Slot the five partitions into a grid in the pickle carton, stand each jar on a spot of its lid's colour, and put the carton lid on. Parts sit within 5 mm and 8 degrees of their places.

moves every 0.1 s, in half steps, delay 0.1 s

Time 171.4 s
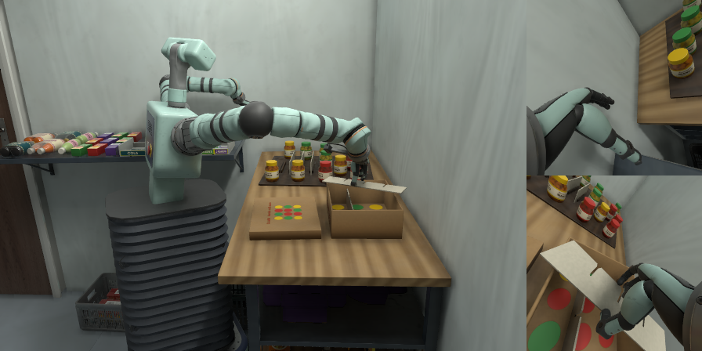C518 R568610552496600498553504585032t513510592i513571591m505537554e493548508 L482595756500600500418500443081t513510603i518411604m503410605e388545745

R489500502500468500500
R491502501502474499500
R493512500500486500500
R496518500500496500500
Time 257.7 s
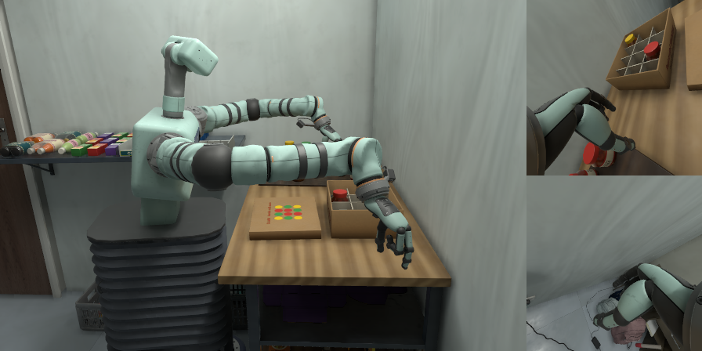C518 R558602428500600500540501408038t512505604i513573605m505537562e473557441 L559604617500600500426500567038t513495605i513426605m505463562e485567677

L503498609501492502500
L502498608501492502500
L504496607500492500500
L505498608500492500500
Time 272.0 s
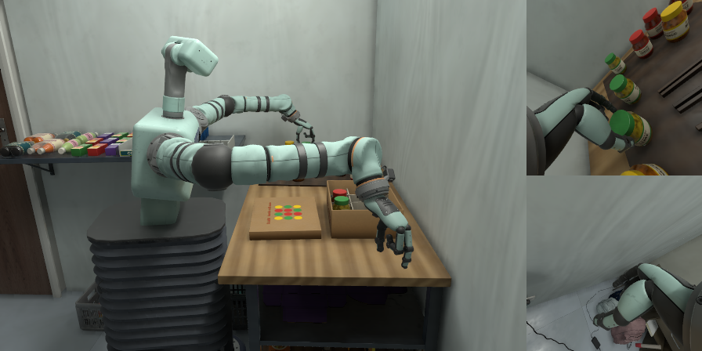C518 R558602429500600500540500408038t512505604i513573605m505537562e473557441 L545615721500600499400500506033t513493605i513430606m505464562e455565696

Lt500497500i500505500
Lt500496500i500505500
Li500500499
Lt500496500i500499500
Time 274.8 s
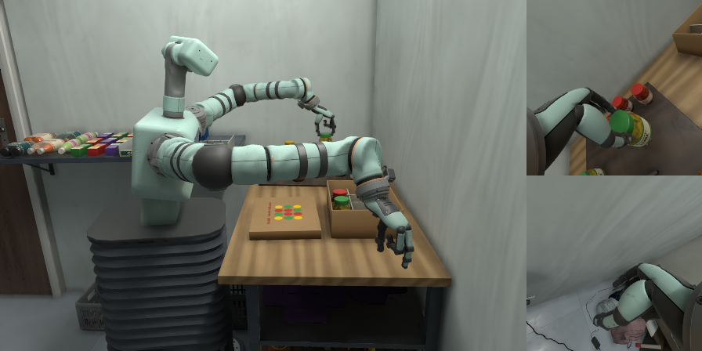C518 R558602429500600500540500408038t512505604i513573605m505537562e473557441 L559590648500600500400500507025t513487605i513437605m505463553e471553687

L517498397
L515498398499502498500
L513498397
L515496398
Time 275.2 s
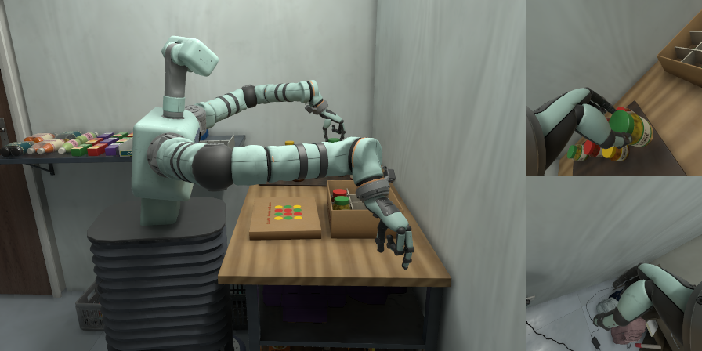C518 R558602428500600500540500408038t512505604i513573605m505537562e473557441 L563591624499600500400499508025t513487605i513437605m505463553e484554677

L515498398
L515498398
L515496398500502500500
L514498399
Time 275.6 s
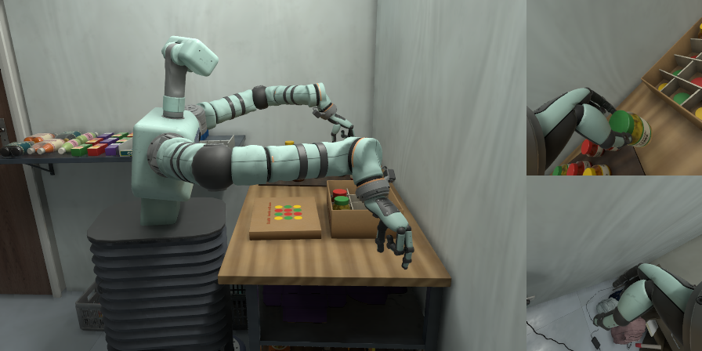C518 R558602428500600500540500408038t512505604i513573605m505537562e473557441 L567591601499600500400499508025t513487605i513437605m505463553e496553661

L515498400
L514496406
L510496423
L506498446499502498500
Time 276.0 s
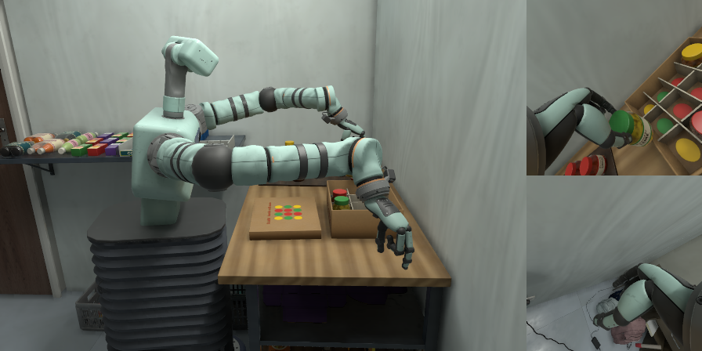C518 R558602428500600500540501408038t512505604i513573605m505537562e473557441 L571592578499600500400499509025t513487605i513437605m505463553e504553641

L501496476
hold
L498494504499500498500
L498496504
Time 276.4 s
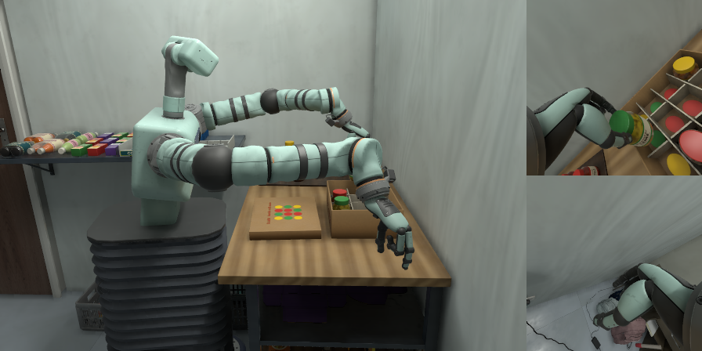C518 R558602428500600500540501408038t512505604i513573605m505537562e473557441 L573592571499600500401499510025t513487605i513437605m505463553e505554634

L497500502
L497514502
L499532503
L500548504e503526501
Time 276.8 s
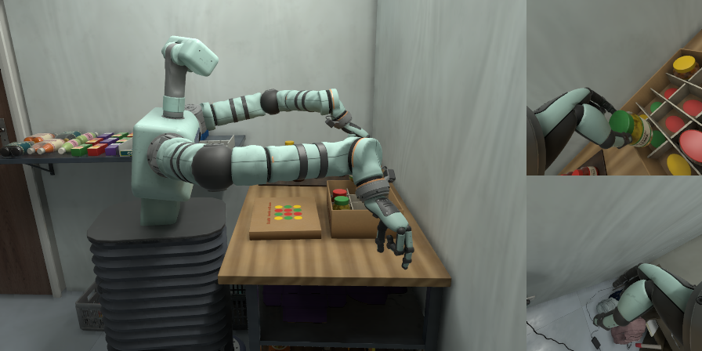C518 R558602428500600500540501408038t512505604i513573605m505537562e473557441 L573594571499600500401499510025t513487605i513437605m505463553e505555634

L498558504e503528501
L497558502
L497556502
L497548502
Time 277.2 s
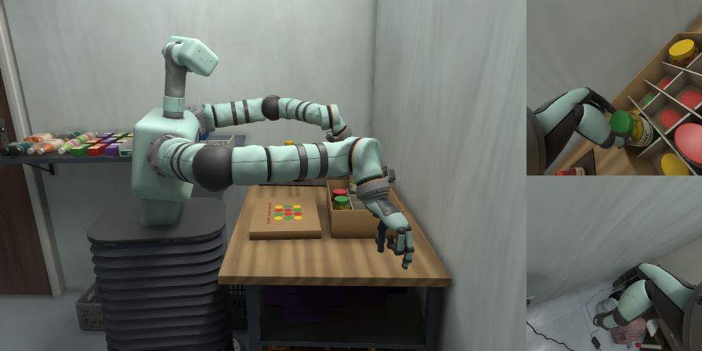C518 R558602428500600500540501408038t512505604i513573605m505537562e473557441 L573607571499600500400499510025t513487605i513437605m505463553e506561635

L497538502
L497520502
hold
hold
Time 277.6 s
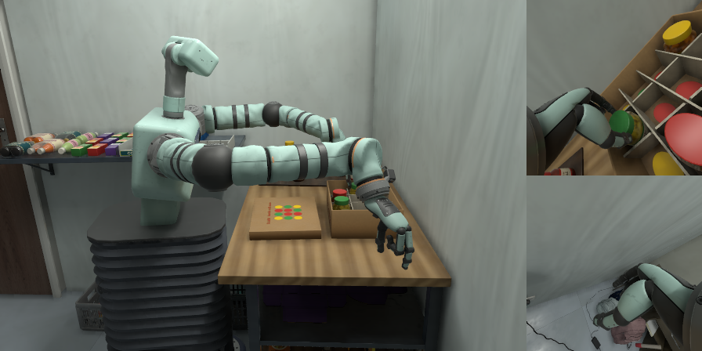C518 R558602428500600500540501408038t512505604i513573605m505537562e473557441 L573616571499600500401499510025t513487605i513437605m505463553e506566635

hold
hold
hold
L496494505
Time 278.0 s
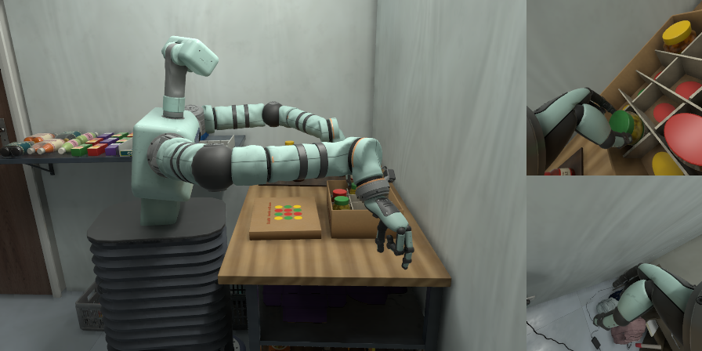C518 R558602428500600500540501408038t512505604i513573605m505537562e473557441 L573616571499600500401499510025t513487605i513437605m505463553e506566635

hold
hold
hold
L497500502t500489498i501511498
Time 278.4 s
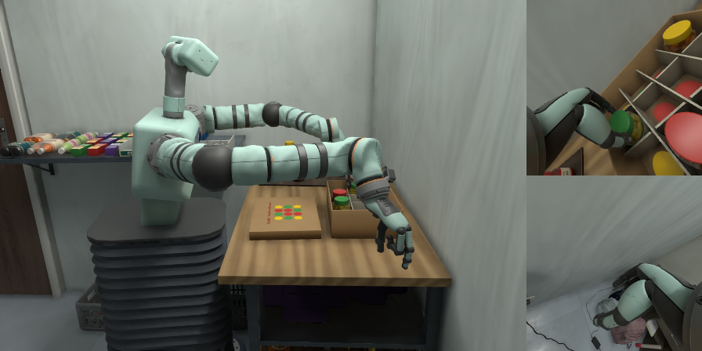C518 R558602428500600500540501408038t512505604i513573605m505537562e473557441 L573616571499600500401499510025t513487605i513437605m505463553e506566635

L496502500t500499500i500501500
L497500499t500501500i500499500
Lt500501500i500499500
Lt500502500i500498500
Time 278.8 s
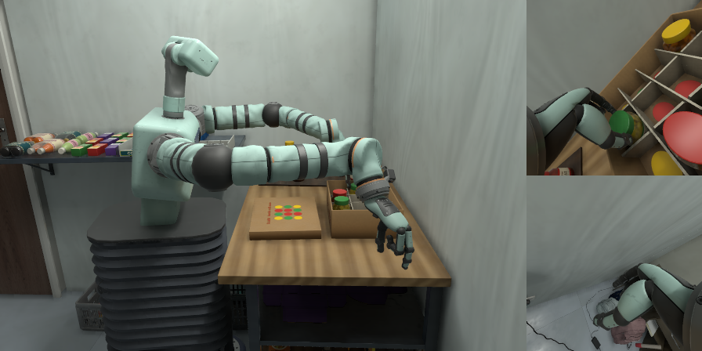C518 R558602428500600500540501408038t512505604i513573605m505537562e473557441 L573617571499600500400499510027t513489605i512436606m505463553e506566635

L497494502t500502500i500498500
L495474503t500507500i500491500m500501503
L494450509t500506500m500501506
L481440529500494500500t500504500i500494500m500501506
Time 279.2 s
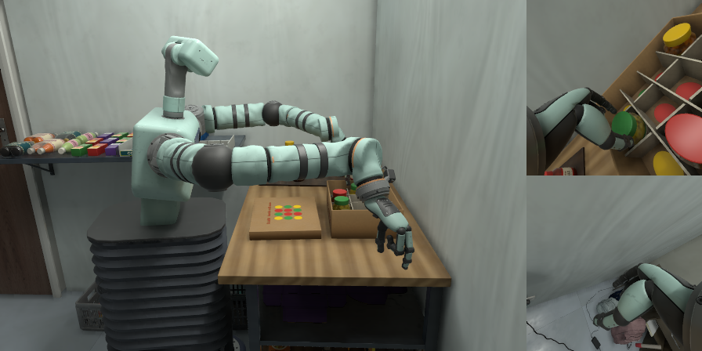C518 R558602428500600500540501408038t512505604i513573605m505537562e473557441 L573613571499600500400499510034t513493605i512430606m505463554e506565635

L467444552500490500500m500500505
L456466573500486500500m500500504
L451488586500482500500
L448496590500480500500e469478574
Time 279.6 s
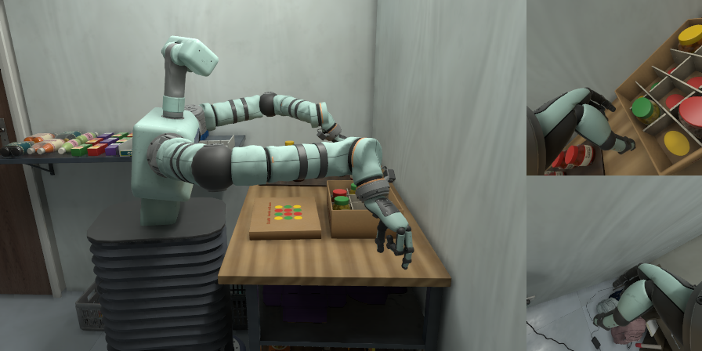C518 R558602428500600501540501408038t512505604i513573605m505537562e473557441 L565604583500600499400500501038t513495605i512426606m505464561e503558646

L447498588501480502500
L449498587501480502500
L447500588501480502500
L447498588501480502500
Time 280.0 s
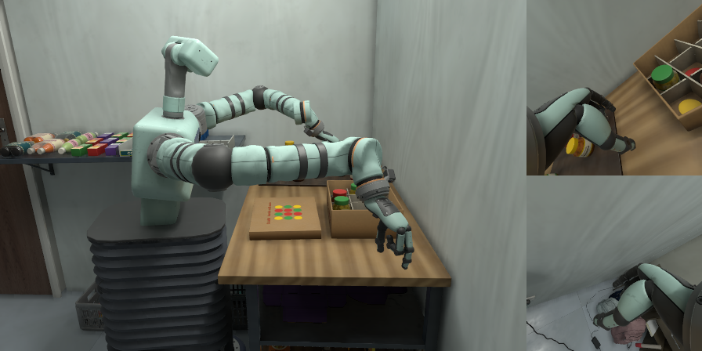C518 R558602428500600501540501408038t512505604i513573605m505537562e473557441 L554604603501600499401501486038t513495605i512426606m505464562e495554663

L447498588501480502500
L447500588501480502500
L448500590501480502500
L448500590501480502500
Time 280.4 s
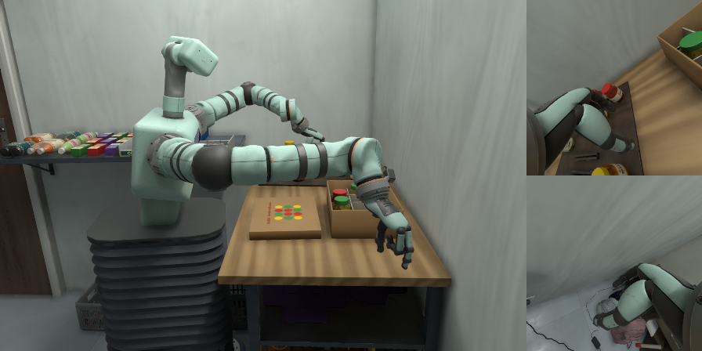C518 R558602428500600501540501408038t512505604i513573605m505537562e473557441 L543604621501600500404501472038t513495605i512426606m505464562e482551677

L447500588500480500500
L449506584500480500500
L452514578501482502500
L468524554501490502500
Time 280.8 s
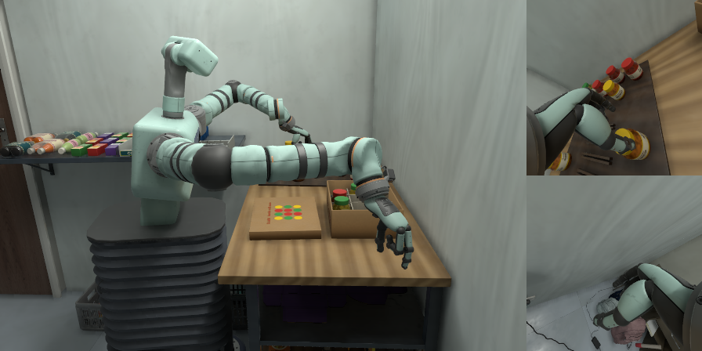C518 R558602428500600500540501408038t512505604i513573605m505537562e473557441 L532606640502600499409501458038t513495605i512426606m505464562e467550689

L484532527
L495522510
hold
L497498499
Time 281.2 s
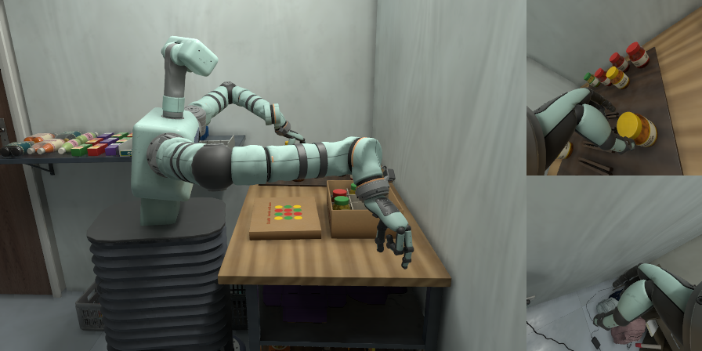C518 R558602429500600500540501408038t512505604i513573605m505537562e473557441 L529611646501600500411501455038t513495605i512426606m505464562e461551692

hold
hold
hold
hold
L500500500
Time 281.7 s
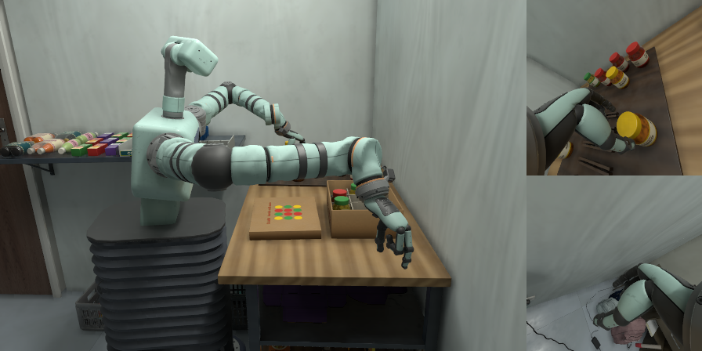C518 R558602428500600500540500408038t512505604i513573605m505537562e473557441 L529611646501600500411501455038t513495605i512426606m505464562e461551692

hold
hold
hold
L497506499500498500500t500496500i501503500
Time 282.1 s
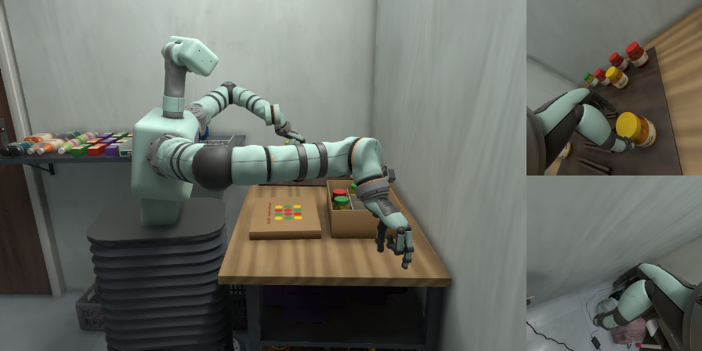C518 R558602428500600500540501408038t512505604i513573605m505537562e473557441 L529611645501600500411501455038t513495605i512426606m505464562e461551692

L496516498
L496518498i500504500
L497514499t500497500i500504500
L498506501t500497500i500504500
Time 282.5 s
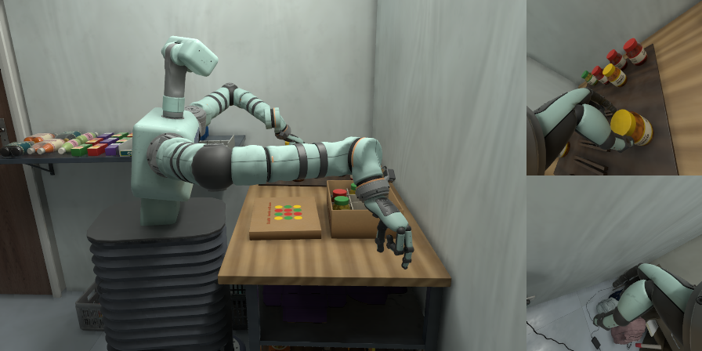C518 R558602428500600500540501408038t512505604i513573605m505537562e473557441 L529615645500600500411500454033t513492605i513429606m505464562e462553692

L498500501t500497500i500504500
Lt500496500i500505500
Lt500496500i500505500
Lt500496500i500500499
Lt499500500i500502500
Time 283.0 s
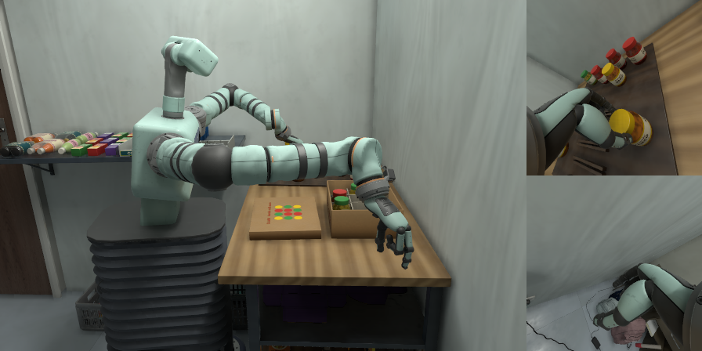C518 R558602428500600500540501408038t512505604i513573605m505537562e473557441 L529616645501600500411500454026t513488605i513434606m505464562e462553692

Lt500493499i501509499
Lt501487497i502517497m500500498
Lt501481496i502521495m500500497
L497492499
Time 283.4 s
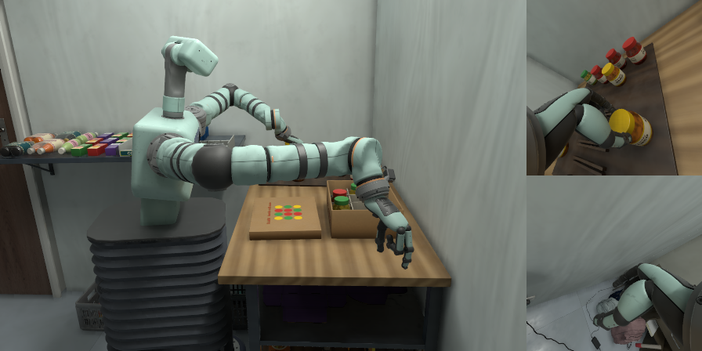C518 R558602428500600500540501408038t512505604i513573605m505537562e473557441 L529616645501600500411500454024t513487604i513436605m505464561e462553692

L497468499t502480496i502520495m500500497
L498440501m500500497
L498416501
L498402497501502502500m500500497
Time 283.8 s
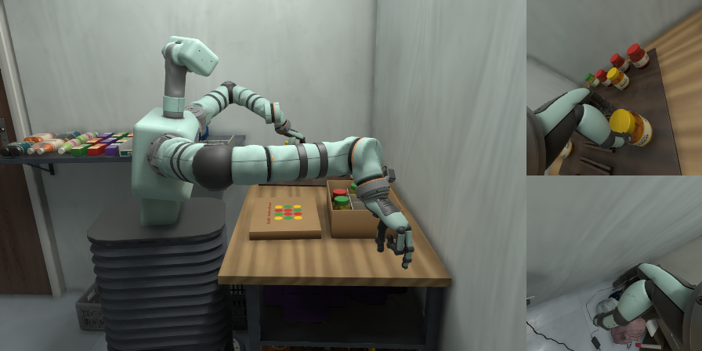C518 R558602429500600500540500408038t512505604i513573605m505537562e473557441 L529607645500600500411500454024t513487604i513437605m505464557e461551692

L501408476501506502500e508464486
L508422452500512500500
L514454425500522500500m500499498
L519484403500532500500
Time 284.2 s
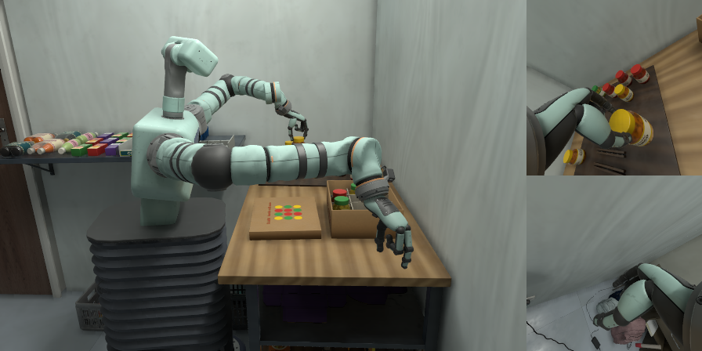C518 R558602429500600500540500408038t512505604i513573605m505537562e473557441 L531589637500600500408500461024t513486604i513436605m505464555e462543689

L519498393500536500500
L518502394499536498500
L516502395497536499500
L516500395497536499500
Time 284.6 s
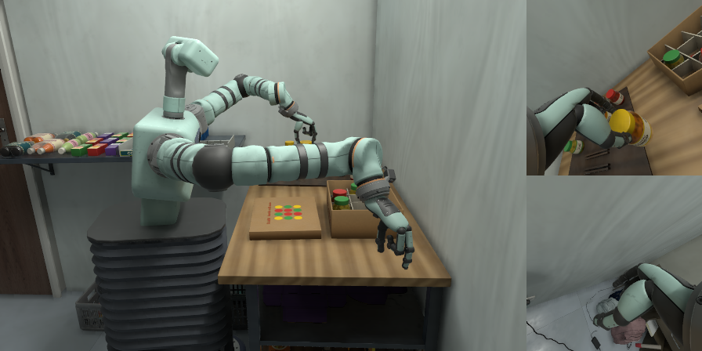C518 R558602428500600500540501408038t512505604i513573605m505537562e473557441 L535590614500600501401500487025t513486604i513436605m505463553e477543680

L518500394499536498500
L518500394499536498500
L518502394497536499500
L519502396497536499500
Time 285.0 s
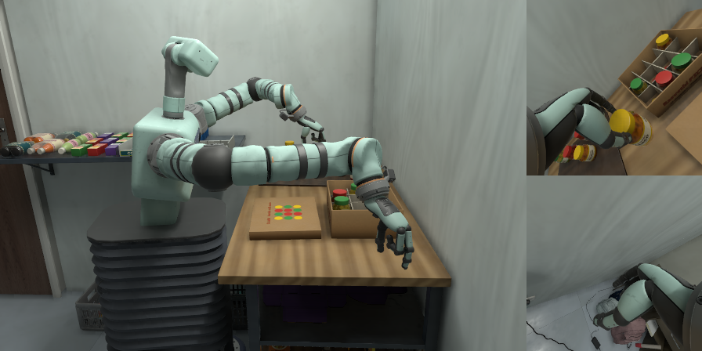C518 R558602428500600500540500408038t512505604i513573605m505537562e473557441 L540590590499600501401499514025t513486604i513436605m505463553e490546666

L519500396499536498500
L519500396499534498500
L518500394497534499500
L519500396496536498500
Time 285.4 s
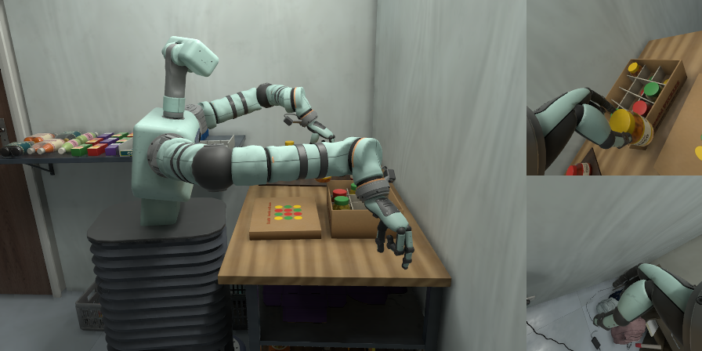C518 R558602428500600500540501408038t512505604i513573605m505537562e473557441 L545591566499600501408499540025t513486604i513436605m505463553e500550649

L519500396498536497500
L519500396499536498500
L517500397497536499500
L518500401496534498500
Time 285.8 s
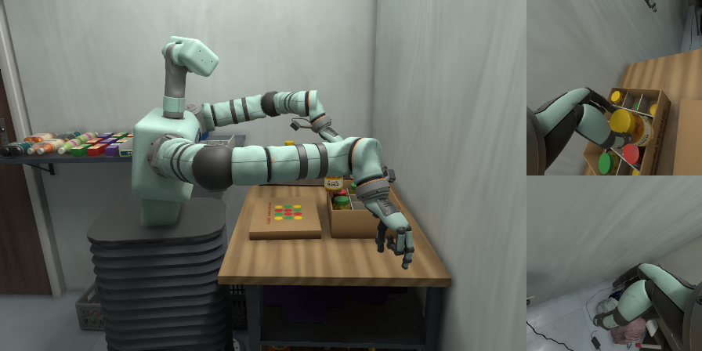C518 R558602428500600500540500408038t512505604i513573605m505537562e473557441 L549592542499600501423498564025t513486604i513436605m505463553e506555629

L516500421498526497500
L511500446499518498500
L503498475499510498500
hold
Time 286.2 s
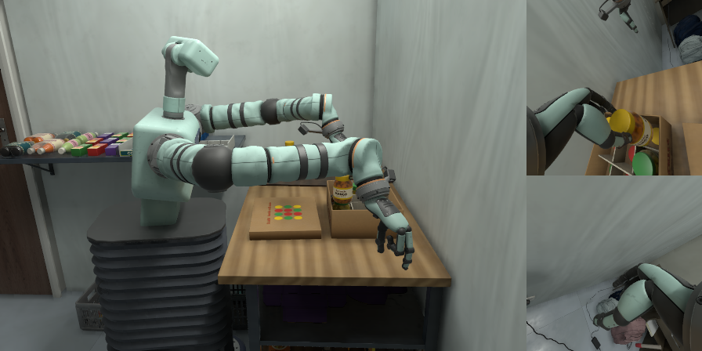C518 R558602428500600500540501408038t512505604i513573605m505537562e473557441 L552593526499600501436499577025t513486604i513436605m505463553e505559610

hold
hold
L498496501499500498500
hold
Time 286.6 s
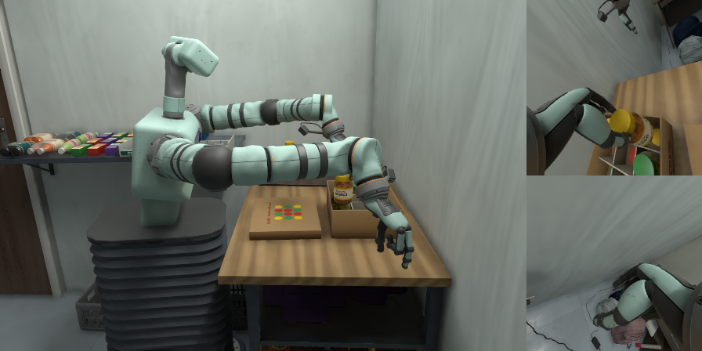C518 R558602428500600500540501408038t512505604i513573605m505537562e473557441 L553593526500600500436500577025t513486604i513437605m505463553e505560610

L498506501
L498524501
L498540501
L498552504
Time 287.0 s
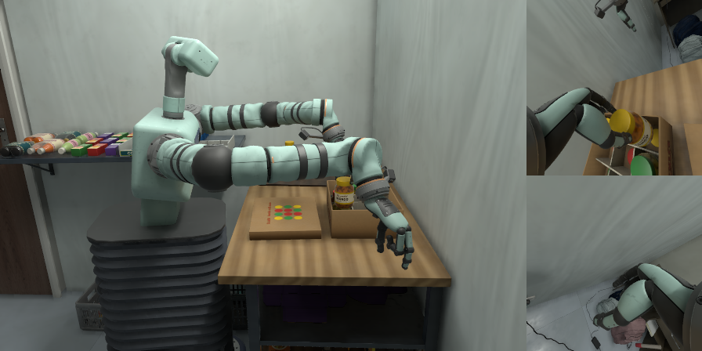C518 R558602428500600500540501408038t512505604i513573605m505537562e473557441 L553597526500600500436500577025t513486604i513437605m505463553e505561610

L497556502
L497556502
L497550502
L497540502
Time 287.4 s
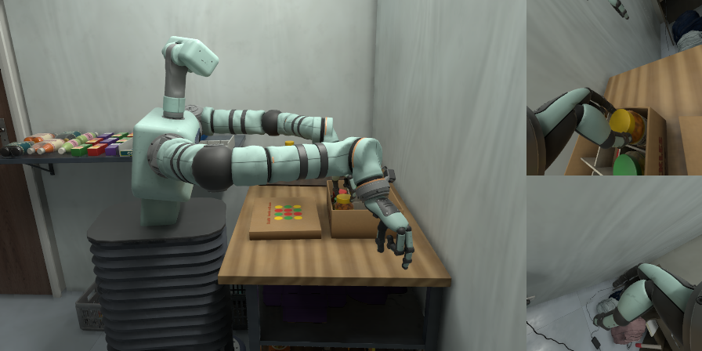C518 R558602428500600500540501408038t512505604i513573605m505537562e473557441 L553610526500600500436500577025t513486604i513437605m505463553e505569610

L497526502
L497508502
hold
hold
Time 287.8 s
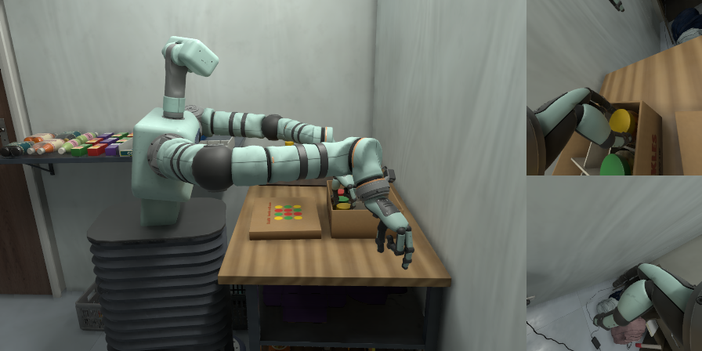C518 R558602428500600500540501408038t512505604i513573605m505537562e473557441 L553616526500600500436500577025t513486604i513437605m505463553e505573610

hold
hold
hold
L496494505
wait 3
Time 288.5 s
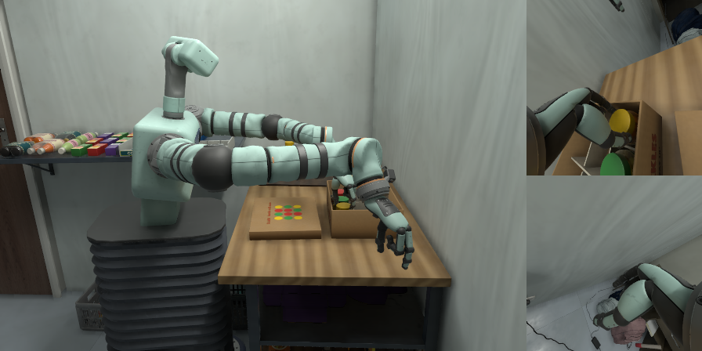C518 R558602428500600500540501408038t512505604i513573605m505537562e473557441 L553616526500600500436500577025t513486604i513437605m505463553e505573611

L495500503t501490499i501510499
L495504503t499500500i500501500
Lt500501500i500499500
Lt500501500i500499500
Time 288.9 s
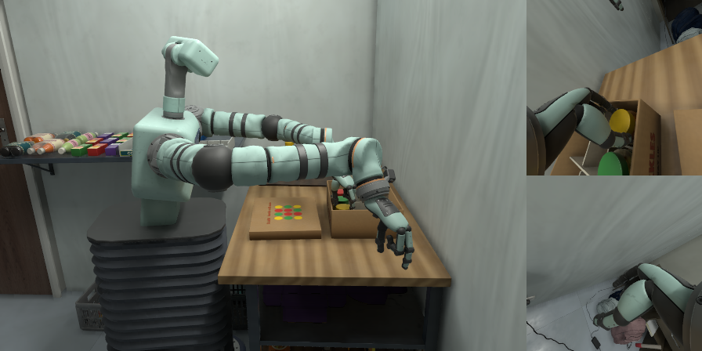C518 R558602428500600500540501408038t512505604i513573605m505537562e473557441 L553617526500600500436500577026t513488605i513435605m505463553e505574611

Lt500502500i500498500
L498492504t500503500i500498500
L498470504t500507500i500492500m500501503e501480497
L495446510500498500500t500506500i500493500m500501506
L491440539500490500500t500504500m500501506
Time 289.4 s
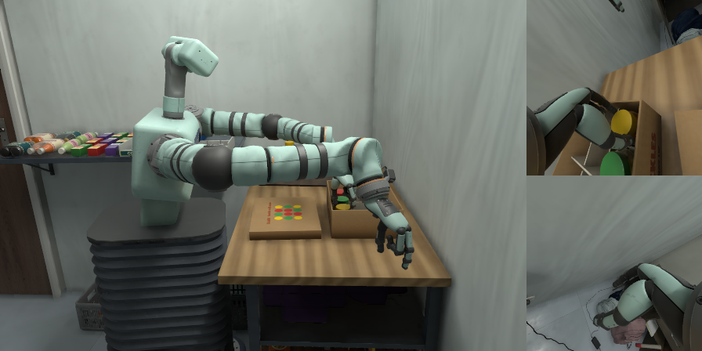C518 R558602428500600500540501408038t512505604i513573605m505537562e473557441 L553614526500600500436500577032t513491605i513432605m505463554e506572611

L488448567498480501500m500500505
L488468586498470501500m500500504
L487488596500464500500
L487498598501464502500
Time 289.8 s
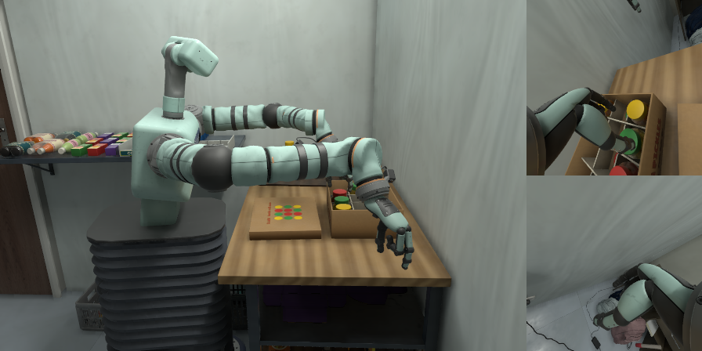C518 R558602428500600501540501408038t512505604i513573605m505537562e473557441 L551604539500600499426501567038t513495605i513427605m505464561e507564624

L485498600501464502500
L484498598501462502500
L486498597501462502500
L487498598501462502500
